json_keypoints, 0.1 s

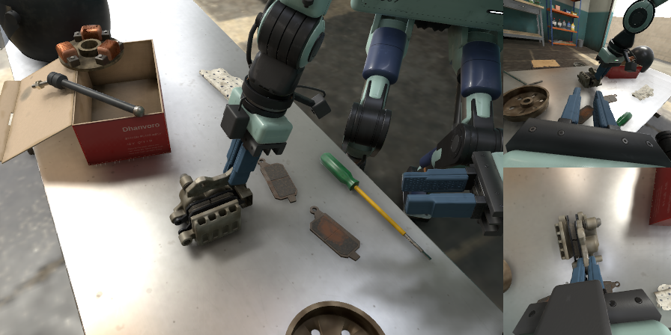R 424 -297 74, 23 -25 -94, -73 -68 0, 9. L 447 -55 137, 15 -97 -18, -99 -15 0, 26. Camera 810 -172 529, -65 -17 -74, -27 96 1
{"right": {"points": [396.9, -267.9, 186.8, 434.8, -287.5, 73.7, 413.7, -307.2, 73.8]}, "left": {"points": [429.0, 62.1, 157.8, 424.2, -58.2, 136.7, 469.6, -51.2, 136.8]}}

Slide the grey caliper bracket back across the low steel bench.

{"right": {"points": [430.6, -300.1, 186.6, 466.8, -321.3, 73.7, 453.0, -335.7, 73.7]}, "left": {"points": [429.4, 62.0, 157.5, 424.6, -58.3, 136.4, 470.0, -51.3, 136.5]}}
